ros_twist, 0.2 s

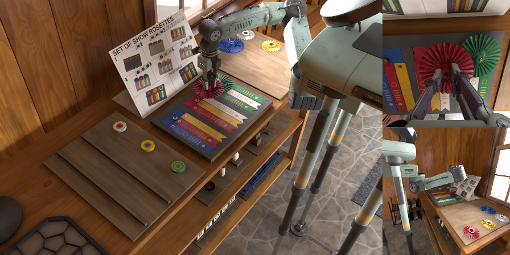R 604 80 102, 0 0 -100, -4 -100 0, 20. Base. Camera -144 1063 1132, 45 -53 -72, -76 -65 0

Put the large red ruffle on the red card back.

twist: {linear: {x: 0.056, y: 0.145, z: -0.037}, angular: {x: -0.04, y: 0.02, z: 0.14}}
gripper: {position: 0.015}
cmd_vel: {linear: {x: 0.000, y: 0.000}, angular: {z: 0.00}}
